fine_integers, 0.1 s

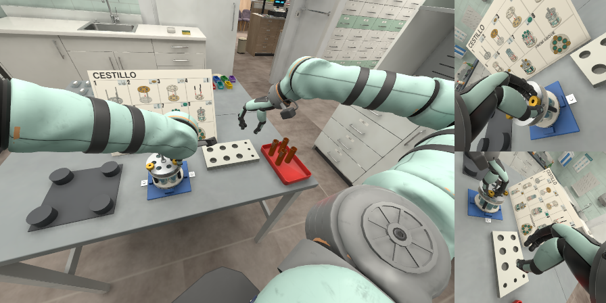R 396 -372 202, 0 0 -100, 94 34 0, 28, tips 13 19 104, 20 60 105, 5 59 105. L 467 -151 116, -1 -1 -100, -100 1 1, 19, tips 15 -24 104, 20 -56 105, 6 -56 105. Base. Camera 138 -56 497, 52 -47 -71, -60 -80 9
39623,-37212,20192,17956,25711,-9,2802,1267,1887,10427,2033,5962,10511,525,5938,10489,46663,-15074,11600,22026,-22261,42,1936,1462,-2363,10418,2022,-5554,10517,569,-5565,10477,0,0,0

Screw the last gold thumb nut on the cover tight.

39697,-37131,20205,17952,25713,-15,2811,1280,1911,10428,2032,5967,10508,524,5944,10486,46713,-15009,11632,22280,-22128,-1,1876,1478,-2471,10411,2018,-5539,10513,562,-5503,10463,-4,-5,-3
